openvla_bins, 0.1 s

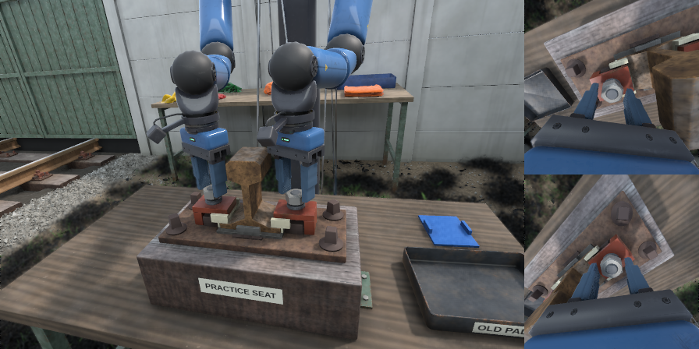R -105 24 610, 7 91 40, -71 -24 66, 47. L 66 30 565, 7 91 40, -71 -23 66, 47. Base. Camera 486, -7 -91 -40

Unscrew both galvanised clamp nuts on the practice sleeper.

128 128 128 130 167 145 126 128 128 128 131 167 145 126 128 128 128
